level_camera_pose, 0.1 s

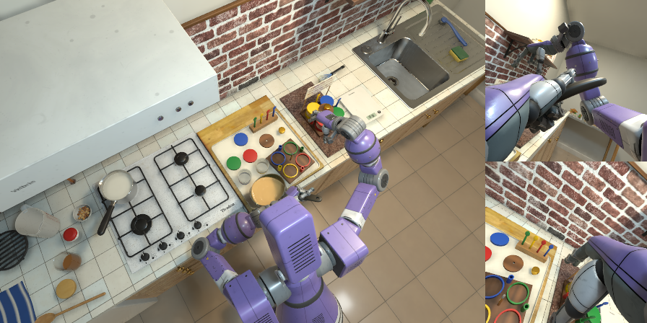R 324 1083 614, -3 100 6, -43 -7 90, 96, tips 15 -12 123, 24 101 126, 6 107 125, -10 40 66. L 287 1143 328, 95 30 -6, -20 48 -85, 0, tips 66 -96 79, 22 -42 66, 5 -38 61, -12 -44 62. Base. Camera 1411, 1 92 40, 100 -1 0
R581771404497600506457493590096t500500500i500500500m500500500r500500500 L572786332595530494480548415000t500500500i500500500m500500500r500500500 B500500500

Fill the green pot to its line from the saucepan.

R581771403i500504499r500500499 L571784332595532494479548415000t499500501i500500496m500496494r500498496
